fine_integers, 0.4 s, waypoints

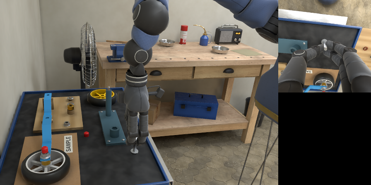R 707 -13 74, 0 0 -100, 0 100 0, 0, tips 0 -12 176, 15 12 179, -15 7 177. Camera 910 666 531, -27 -87 -40, -96 28 5
70655,-1252,7373,-30,-31414,4,0,0,-1173,17632,1517,1173,17861,-1517,651,17656

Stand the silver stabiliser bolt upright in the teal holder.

70950,-1875,9592,447,-31345,0,0,0,-815,17498,1517,614,17655,-1517,695,17678
